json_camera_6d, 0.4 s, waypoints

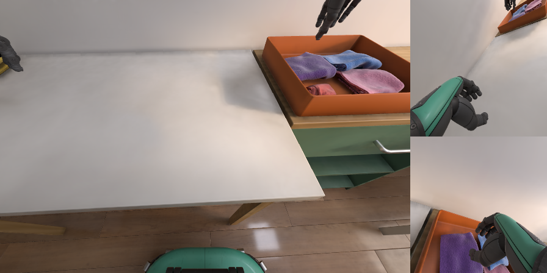R 324 -304 409, 8 40 91, 36 -86 35, 38, tips 15 20 124, 21 73 125, 4 73 125, -13 74 121, -27 75 109. L -404 -125 284, 8 49 87, -52 76 -38, 40, tips 15 -20 124, 21 -74 125, 4 -74 125, -13 -75 122, -28 -77 109. Base. Head 0 32. Camera 1083, 0 -59 -81
{"right": {"position": [0.324, -0.304, 0.409], "rotation": [-0.927, -0.304, 0.218, 0.365, -0.864, 0.346], "gripper": 0.038, "thumb": [0.015, 0.020, 0.124], "index": [0.021, 0.073, 0.125], "middle": [0.004, 0.073, 0.125], "ring": [-0.013, 0.074, 0.121], "little": [-0.027, 0.075, 0.109]}, "left": {"position": [-0.404, -0.125, 0.284], "rotation": [0.848, 0.424, -0.319, -0.524, 0.764, -0.377], "gripper": 0.040, "thumb": [0.015, -0.020, 0.124], "index": [0.021, -0.074, 0.125], "middle": [0.004, -0.074, 0.125], "ring": [-0.013, -0.075, 0.122], "little": [-0.028, -0.077, 0.109]}, "base": [0.000, 0.000, 0.000], "head": [-0.001, 0.559]}

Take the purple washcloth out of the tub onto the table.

{"right": {"position": [0.321, -0.314, 0.412], "rotation": [-0.892, -0.362, 0.271, 0.439, -0.838, 0.324], "gripper": 0.038, "thumb": [0.015, 0.020, 0.124], "index": [0.021, 0.073, 0.125], "middle": [0.004, 0.074, 0.125], "ring": [-0.013, 0.074, 0.121], "little": [-0.027, 0.075, 0.109]}, "left": {"position": [-0.404, -0.124, 0.284], "rotation": [0.848, 0.423, -0.320, -0.524, 0.764, -0.377], "gripper": 0.040, "thumb": [0.015, -0.019, 0.124], "index": [0.021, -0.075, 0.125], "middle": [0.005, -0.074, 0.125], "ring": [-0.013, -0.076, 0.122], "little": [-0.028, -0.077, 0.109]}, "base": [0.000, 0.000, 0.000], "head": [-0.001, 0.559]}
